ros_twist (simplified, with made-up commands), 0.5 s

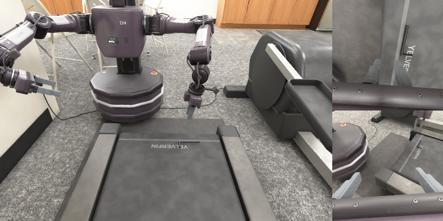R 606 -159 486, -45 73 -52, 82 56 8, 110. L 527 391 316, 0 -16 -99, 100 1 0, 29. Camera 1282 281 844, -83 0 -56, -1 100 1

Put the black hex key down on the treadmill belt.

finished: true
